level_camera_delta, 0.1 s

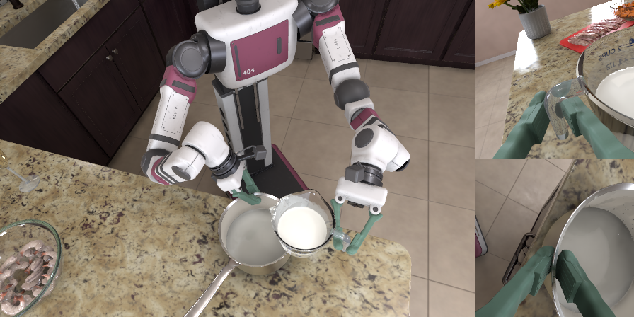R -43 656 349, 43 88 -19, -13 -15 -98, 2. L 129 563 188, -40 28 -88, -91 1 42, 5. Camera 739, -10 81 58, 99 13 0

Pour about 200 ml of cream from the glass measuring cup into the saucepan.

R500498502499500500498 L501495502500500500495
